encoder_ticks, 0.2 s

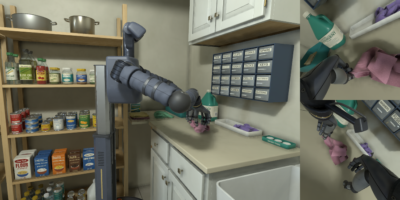R joints 65 28 -82 106 45 -62 39, 508 15 992, 0 0 -100, 75 66 0, 39, tips 15 20 124, 21 74 125, 4 74 125, -13 75 122, -28 77 109. L joints 69 43 -95 116 36 -100 124, 481 218 952, 0 0 -100, -66 -75 0, 0, tips 14 -42 125, 22 -51 126, 4 -50 125, -13 -47 122, -27 -49 109. Torso joints 807. Base. Camera 288 -1078 1286, -9 99 -13, 100 10 1
2790,2365,1116,3248,2564,1343,2497,39,15,20,124,21,74,125,4,74,125,-13,75,122,-28,77,109,2829,2543,963,3365,2460,907,3456,0,14,-42,125,22,-51,126,4,-50,125,-13,-47,122,-27,-49,109,807,0,0,2048

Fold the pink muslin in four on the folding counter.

2790,2365,1116,3248,2564,1343,2497,39,15,21,124,21,74,125,4,74,125,-13,75,122,-28,77,109,2852,2585,972,3416,2468,914,3409,0,16,-59,119,20,-41,122,4,-46,123,-13,-47,122,-27,-49,109,807,0,0,2048
